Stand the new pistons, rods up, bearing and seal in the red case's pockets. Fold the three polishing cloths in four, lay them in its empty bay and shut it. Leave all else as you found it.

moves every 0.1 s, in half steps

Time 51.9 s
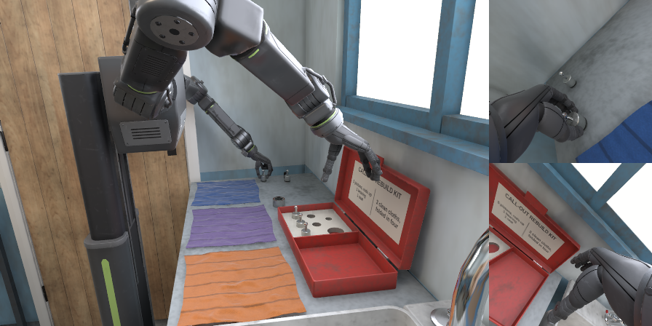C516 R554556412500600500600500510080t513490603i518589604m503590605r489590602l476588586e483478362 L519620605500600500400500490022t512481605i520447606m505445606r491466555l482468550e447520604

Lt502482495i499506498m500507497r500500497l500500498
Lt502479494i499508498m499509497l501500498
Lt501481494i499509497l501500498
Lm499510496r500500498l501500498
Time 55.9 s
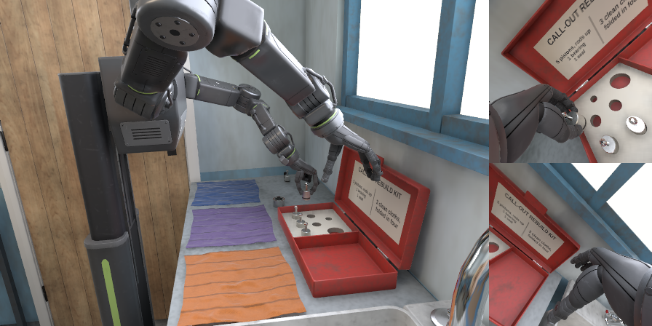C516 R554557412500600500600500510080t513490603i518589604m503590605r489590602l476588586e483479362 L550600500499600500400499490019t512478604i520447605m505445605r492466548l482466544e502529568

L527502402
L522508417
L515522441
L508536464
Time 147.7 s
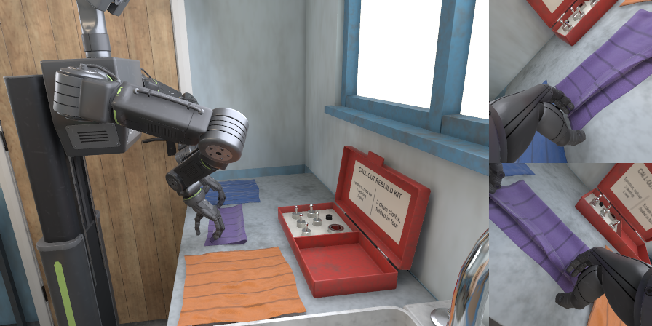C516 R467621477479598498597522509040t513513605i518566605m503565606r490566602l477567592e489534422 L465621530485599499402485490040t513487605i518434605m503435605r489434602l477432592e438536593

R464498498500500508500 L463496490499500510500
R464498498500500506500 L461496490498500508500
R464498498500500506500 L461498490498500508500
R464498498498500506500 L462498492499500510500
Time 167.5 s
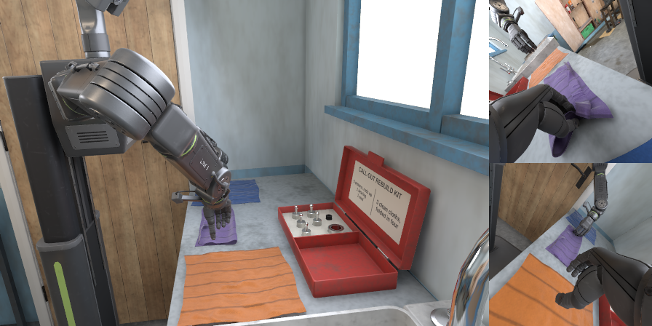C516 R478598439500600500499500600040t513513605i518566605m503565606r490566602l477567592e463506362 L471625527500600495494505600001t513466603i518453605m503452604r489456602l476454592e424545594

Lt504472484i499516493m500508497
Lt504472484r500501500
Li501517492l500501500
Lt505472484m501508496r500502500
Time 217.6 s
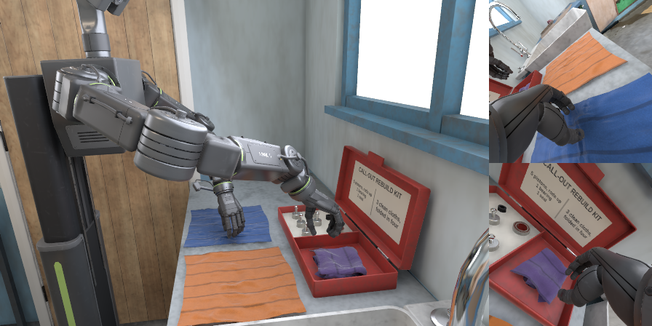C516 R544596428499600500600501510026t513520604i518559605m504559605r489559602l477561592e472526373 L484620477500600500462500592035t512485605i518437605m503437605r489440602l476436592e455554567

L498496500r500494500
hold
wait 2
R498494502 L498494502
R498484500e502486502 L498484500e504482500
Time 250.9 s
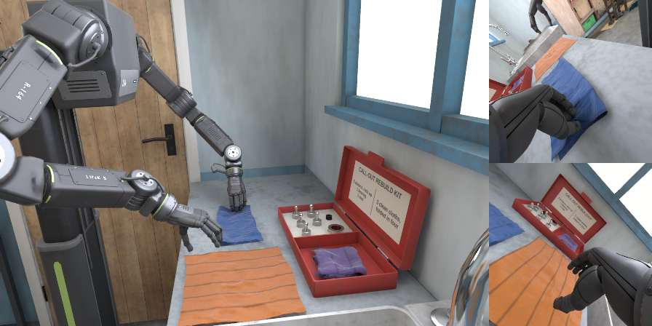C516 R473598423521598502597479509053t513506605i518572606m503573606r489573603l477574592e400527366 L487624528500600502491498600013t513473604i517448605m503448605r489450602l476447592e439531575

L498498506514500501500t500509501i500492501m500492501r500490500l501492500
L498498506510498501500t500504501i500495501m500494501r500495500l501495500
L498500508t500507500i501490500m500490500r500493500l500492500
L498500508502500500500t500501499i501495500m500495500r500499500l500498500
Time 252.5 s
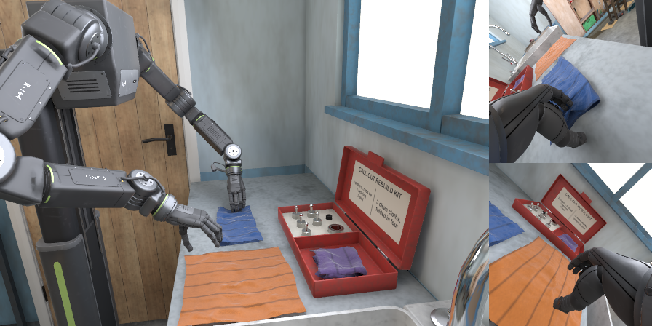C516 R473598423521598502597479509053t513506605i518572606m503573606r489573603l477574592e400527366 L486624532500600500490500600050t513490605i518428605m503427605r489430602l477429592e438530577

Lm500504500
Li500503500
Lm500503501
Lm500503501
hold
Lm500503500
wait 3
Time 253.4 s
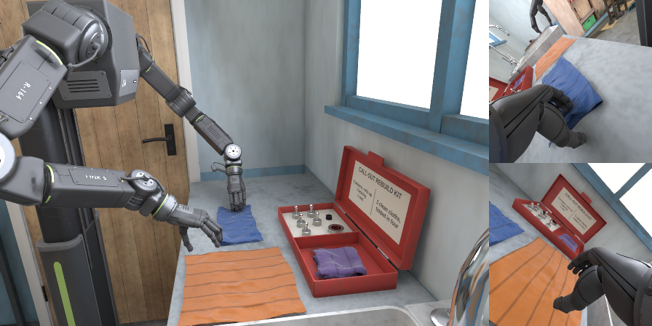C516 R473598423521598502597479509053t513506605i518572606m503573606r489573603l477574592e400527366 L486624532500600500490500600047t512490605i518431605m503431605r489430602l477429592e438530577

L496504502496500500500
L496504502490500501500t500498500i500502500m500503500r500502500l500502500
L496506500490500501500t500493499i500504500m500502500r500506500l500506500
L498504498t501484498i500508500m500504500r500506500l500506500
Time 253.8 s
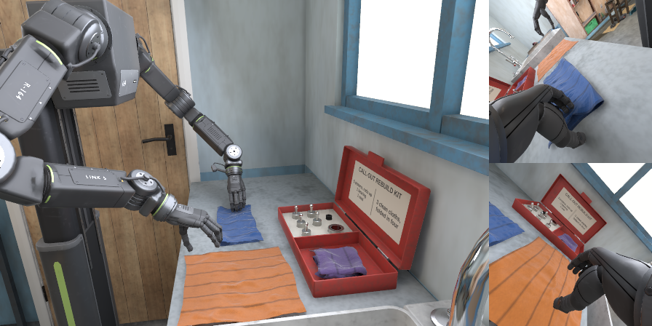C516 R473598423521598502597479509053t513506605i518572606m503573606r489573603l477574592e400527366 L486624532500600496490504599043t512490604i518434605m503433605r489434602l477433592e437531576

L498506494494500500500t502473494i499513498m500506498r500505500l500505500
L500506492t503471492i499514497m500508498r500504500l500504500
L500504492494500498500t502480494i500512498m500509499r500506500l500506500
L500502494494500498500t499514505i501496502m500499502r500502500l500501500
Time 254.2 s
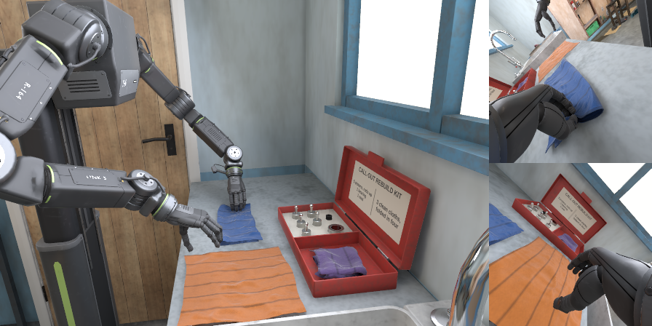C516 R473598423521598502597479509053t513506605i518572606m503573606r489573603l477574592e400527366 L486625531500600493490507599005t514462598i517448603m503443603r489441602l477439592e437532575

L498502494494500498500t498514506i500495502m500497502r500503500l500503500
L498502494494500498500t499508503i500496501m500497501r500505500l500504500
L498504496494500500500t499506502m500501500r500504500l500504500
L498506496492500500500t499508502i500501500m500502500r500501500l500501500
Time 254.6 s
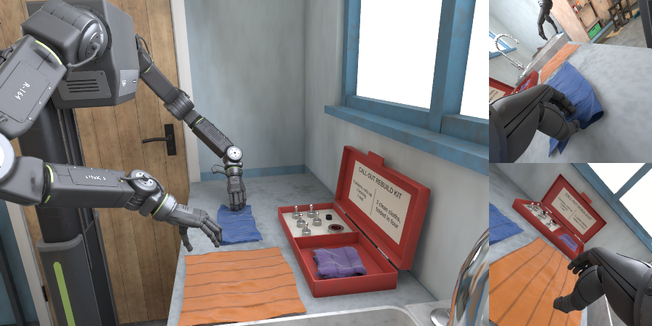C516 R473598423521598502597479509053t513506605i518572606m503573606r489573603l477574592e400527366 L486624530501599489491511599016t513470602i517443605m503440605r489445602l476443592e436533575

L500506494492500498500i500501501m500504501
L498506494492500498500t500497500i500503500m500501500r500501500l500501500
L498506496492500498500t501485495i500509497m500504498
Lt502479492i500512496m500506498r500503500l501503500
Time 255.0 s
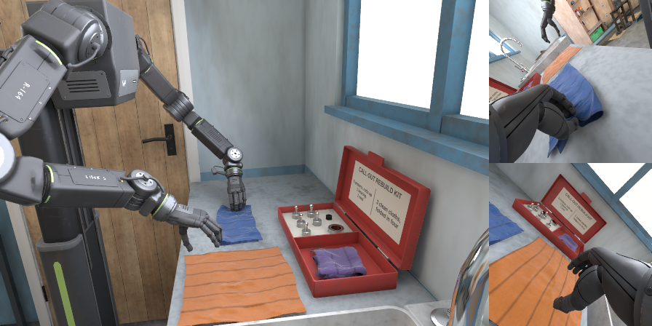C516 R473598423521598502597479509053t513506605i518572606m503573606r489573603l477574592e400527366 L486625529501599485491515598003t514463600i517449603m503444604r489445602l476444592e436534573

Lt499512504i500497501m500501501r500499500l501499500
Lt499519505i500494502
Lt499522505i500493502l500498500
Lt499521504i500497501
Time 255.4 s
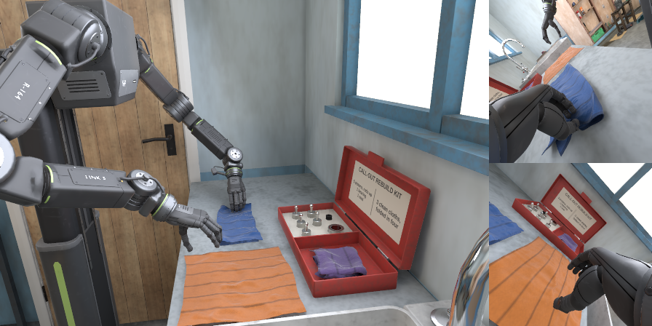C516 R473598423521598502597479509053t513506605i518572606m503573606r489573603l477574592e400527366 L487624529501599484491516598013t513469602i518443605m503445605r489444602l477443592e436534573

L498506502t499521504i500500501
Lt499520503i500501500
Lt499520503
Lt499521503
hold
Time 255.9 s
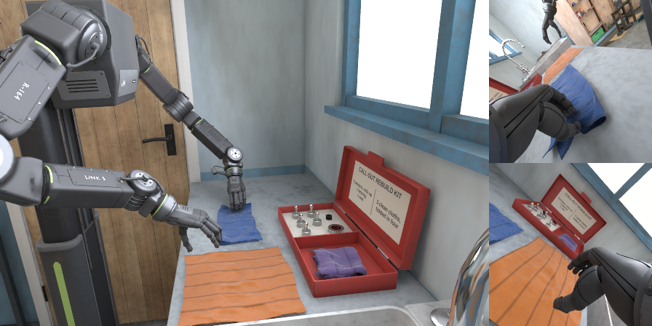C516 R473598423521598502597479509053t513506605i518572606m503573606r489573603l477574592e400527366 L487624528501599484491516598016t513473604i518444606m503444605r489444602l477442592e436534573

Lt499521502
Lt500507501i500502500m500501500r500504500l500504500
L498510504t500495499i500506499m500503499r500507500l500507500
Lt500502501i500503500m500503500r500503500l500502500
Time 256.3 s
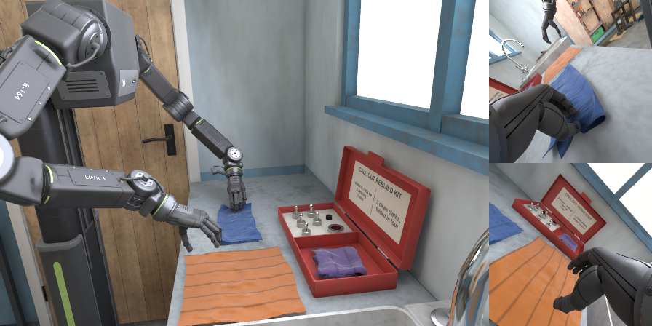C516 R473598423521598502597479509053t513506605i518572606m503573606r489573603l477574592e400527366 L487624529501599485491515598011t513471603i518448605m503446605r489449603l477447592e436534573

L498508498t500501501i500505500m500505500r500506500l500505500
L498506496t500501501i500504500m500505500r500506500l500506500
Li500506500m500505500r501506499
L498506496t500500501i500505500m500505500r501507499l500506500
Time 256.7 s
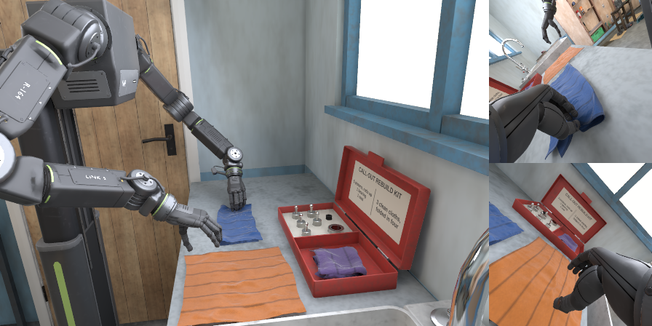C516 R473598423521598502597479509053t513506605i518572606m503573606r489573603l477574592e400527366 L487624529501599485491515598005t513470603i518453606m503452605r490455602l477453592e436534573

Li500506500m500505500r500506500l500506500
Lt500500501i500506499m500505500l500506500
Lt500499501i500507498m500506500r500504500
Lt500498501m500506499
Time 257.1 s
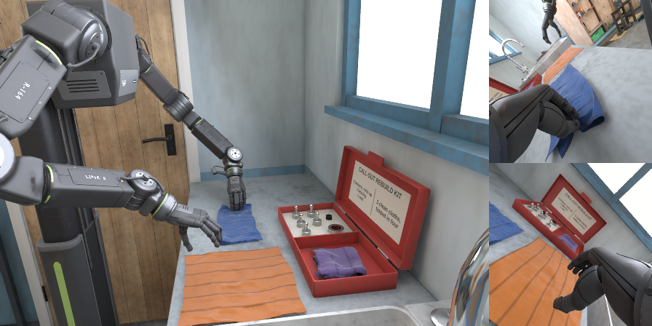C516 R473598423521598502597479509053t513506605i518572606m503573606r489573603l477574592e400527366 L487624528501599484491516598000t513469604i518457606m503456607r489461603l476459592e436534573

Lt500496499m500503498
Lt502482493i498512495m501507496
Lt504471485i497519491m502511494
Lt505467481i497521489m501512493
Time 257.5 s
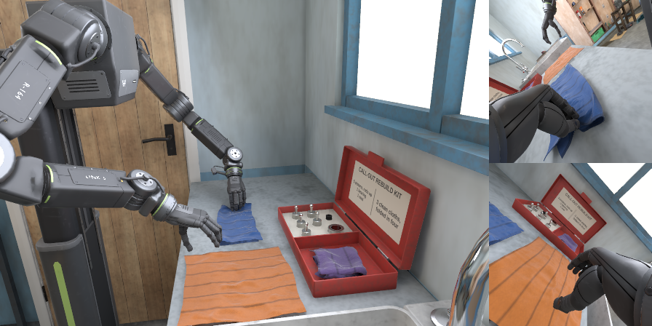C516 R473598423521598502597479509053t513506605i518572606m503573606r489573603l477574592e400527366 L487624528501599484491516598000t513468604i518457606m505457606r489462603l476460592e436534573

Lt505468482
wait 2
Lm497512494
L498504498
L498498496502500502500
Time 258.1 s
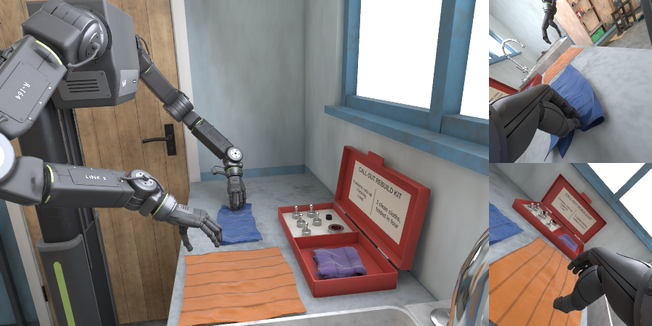C516 R473598423521598502597479509053t513506605i518572606m503573606r489573603l477574592e400527366 L487624528501599484491516598000t513468604i519457606m506457606r489462602l476460592e436534573

L498492494t504468482
L498486492504500500500
L498480492m498513493
L498478492502500500500
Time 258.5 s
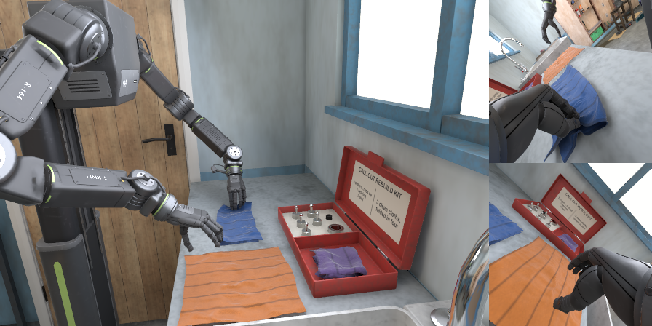C516 R473598423521598502597479509053t513506605i518572606m503573606r489573603l477574592e400527366 L487622527501599487491514599000t513468604i519457606m505457607r490462602l476460592e436533575

L500480492502500500500
L500480492i497522489
L500480492502500500500t504468482
L500480492504500500500e507482516
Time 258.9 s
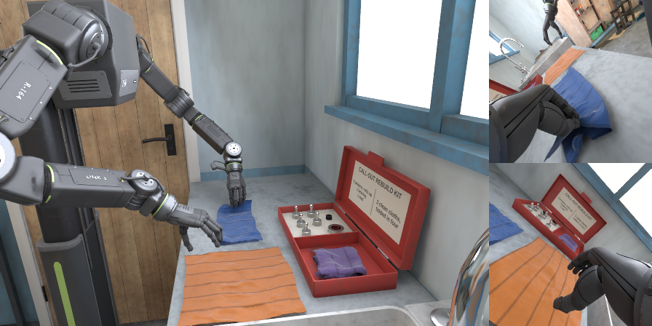C516 R473598423521598502597479509053t513506605i518572606m503573606r489573603l477574592e400527366 L487619526501599488490512599000t513468604i518457606m504457606r490462602l476460592e436531577

L498480492e509482514
L498480494t505467482
L498484494502500502500
Lm500513493
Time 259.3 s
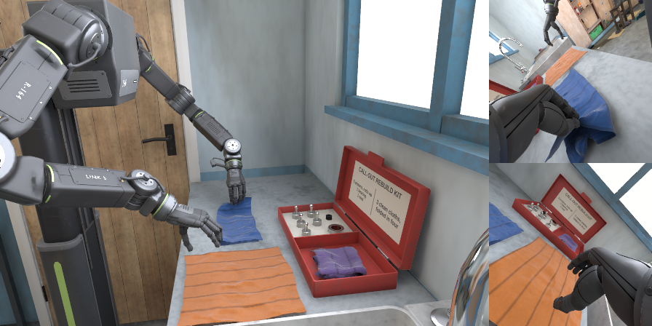C516 R473598423521598502597479509053t513506605i518572606m503573606r489573603l477574592e400527366 L487616525501599490490510599000t513468604i518457606m504457607r490462602l476460592e437528579

Li497523488
hold
hold
Lm501512493
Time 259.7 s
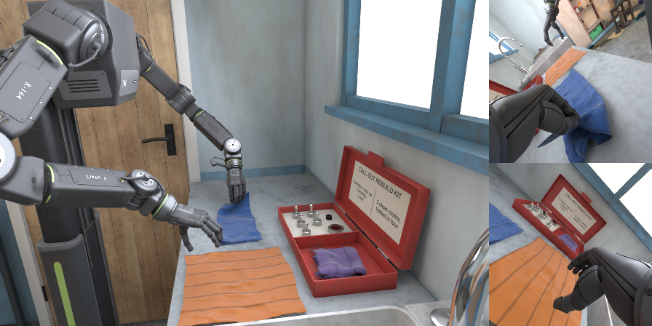C516 R473598423521598502597479509053t513506605i518572606m503573606r489573603l477574592e400527366 L487615525500599490490510599000t512464603i518460605m503458606r490462602l476460592e437527580

hold
Lm501513493
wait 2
L498502506
L499502512502500498500
L497504516
L497504518504500500500
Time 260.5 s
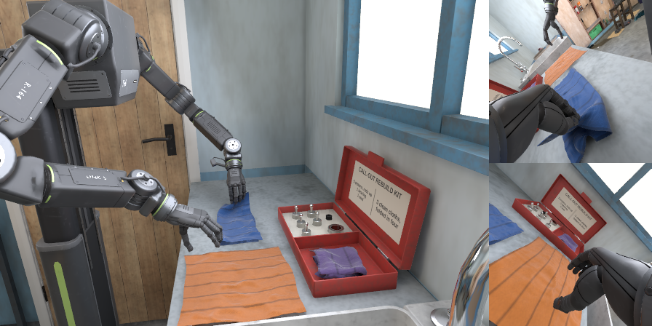C516 R473598423521598502597479509053t513506605i518572606m503573606r489573603l477574592e400527366 L487616526501600490490510599000t512464603i518460605m504458607r490462602l476460592e437527580

L497504520504500500500
L497504520504500500500
L497504520504500500500
L497504518504500500500
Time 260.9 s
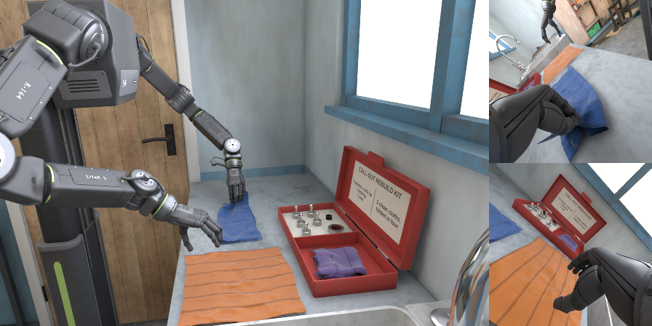C516 R473598423521598502597479509053t513506605i518572606m503573606r489573603l477574592e400527366 L486617530501600493490507599000t512464603i518460605m504458607r490462602l476460592e436527580

L497504518
L497504516504500500500
hold
L498500506
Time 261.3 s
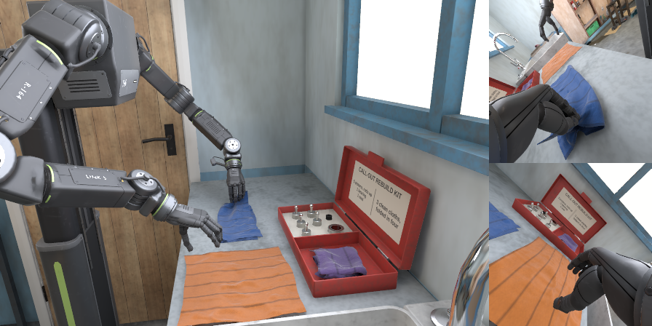C516 R473598423521598502597479509053t513506605i518572606m503573606r489573603l477574592e400527366 L486618532501600494490506599000t512464603i518460605m504458607r490462602l476460592e436527581

hold
hold
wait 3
L500504500
L500508502
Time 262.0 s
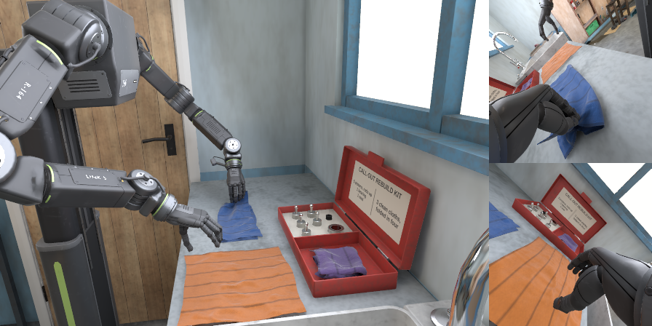C516 R473598423521598502597479509053t513506605i518572606m503573606r489573603l477574592e400527366 L486618533501600495490505599000t512464603i518460605m504458607r490462602l476460592e436527581

L500512504
L500514506
L500514506
L500514506t505471484i496520489r500499500
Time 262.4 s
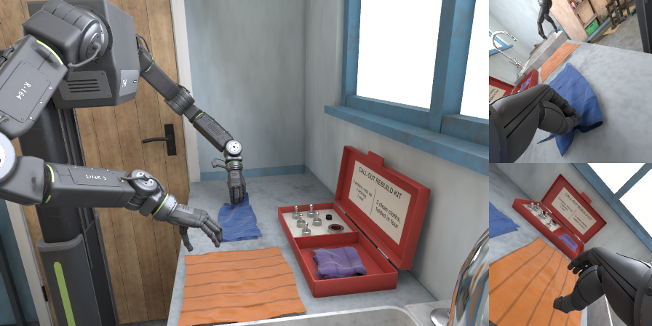C516 R473598423521598502597479509053t513506605i518572606m503573606r489573603l477574592e400527366 L487620534501600495490505599000t512464603i518460605m504458607r490462602l476460592e436528579

Lt503480490i498510495m500506495r499495500l499496500
L498504504t501500499i500496499m499491500r499487501l499489501
L498500506t500516502i500484501m500488500r499483500l500482500
Lt501519502m501486499r500488500
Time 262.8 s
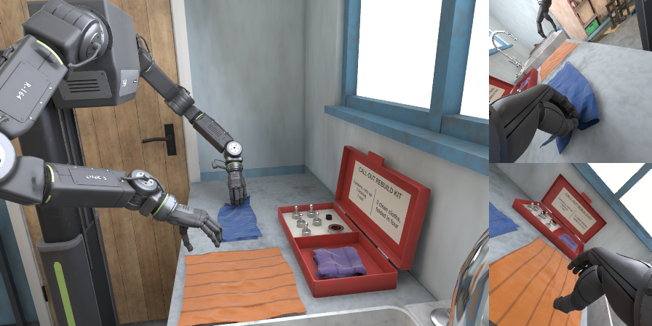C516 R473598423521598502597479509053t513506605i518572606m503573606r489573603l477574592e400527366 L487621535501600495490505599009t512470604i519451605m503447607r488448603l476446593e436529578

L498498506t501516502i498483500m501488498r501493499l501493499
Lt500506500i497488498m501492497r501495500l501496499
L498496504i499496500m500498500
L498494504i500501501m500502501
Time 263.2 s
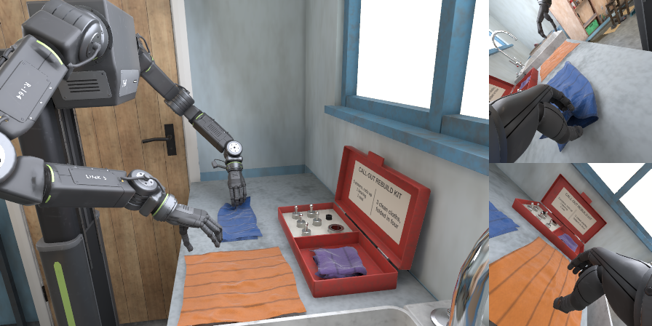C516 R473598423521598502597479509053t513506605i518572606m503573606r489573603l477574592e400527366 L487621536501600495490505599029t512480604i517438605m503439605r489442602l477440592e436529579

L498486506500498500500i501504501l500499500
L496480506500496500500
L496476508
L496474508498496498500
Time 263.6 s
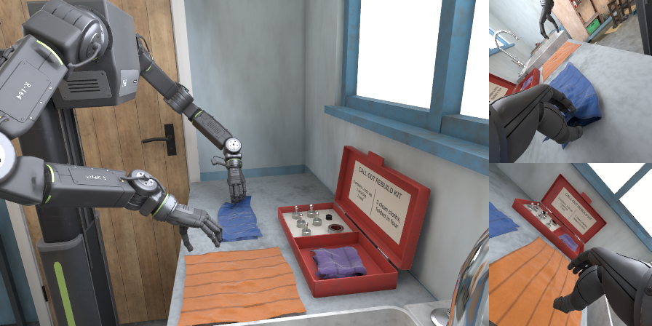C516 R473598423521598502597479509053t513506605i518572606m503573606r489573603l477574592e400527366 L487619537501600495489505599026t512480604i518442605m503441606r489441602l477440592e435527581

L498474508498496500500
L498478506500496500500
L498484502
hold
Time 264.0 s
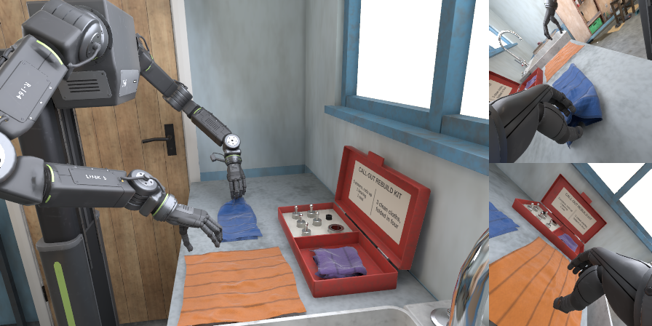C516 R473598423521598502597479509053t513506605i518572606m503573606r489573603l477574592e400527366 L487615538501600495487505599026t512480604i518442605m503441606r489441602l477440592e434525584

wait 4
L498500500
hold
hold
L498500502t500502500i500497500m500498500r500497500l500497500
